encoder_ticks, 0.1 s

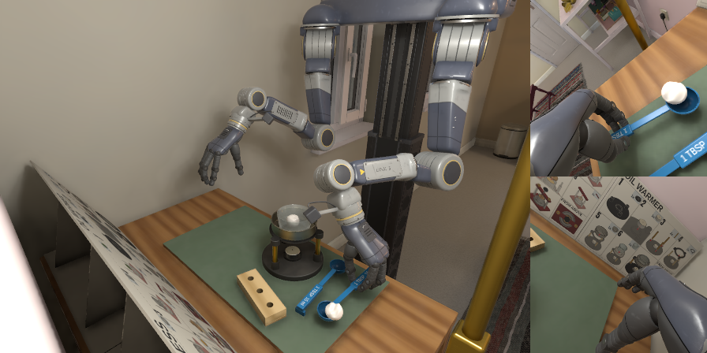R joints -35 16 42 107 -5 -79 -10, 503 -198 1003, 5 0 -100, 100 0 5, 95, tips 15 -9 124, 21 98 126, 4 103 125, -12 103 122, -28 103 103. L joints 15 23 -37 75 -16 -104 107, 469 230 874, 0 -9 -100, 1 -100 9, 11, tips 15 -33 124, 24 -59 126, 6 -59 125, -10 -41 57, -21 -41 52. Torso joints 716. Base. Camera 971 484 1364, -62 -67 -41, -73 68 -2
1646,2231,2526,3266,1994,1146,1933,95,15,-9,124,21,98,126,4,103,125,-12,103,122,-28,103,103,2213,2312,1626,2898,1861,862,3263,11,15,-33,124,24,-59,126,6,-59,125,-10,-41,57,-21,-41,52,716,0,0,2048

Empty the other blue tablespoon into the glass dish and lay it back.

1645,2230,2526,3265,1995,1147,1934,95,15,-9,124,21,102,125,4,102,125,-12,103,122,-28,103,103,2230,2329,1605,2939,1874,814,3250,0,18,-56,115,22,-48,122,6,-50,121,-10,-41,57,-21,-41,52,717,0,0,2048
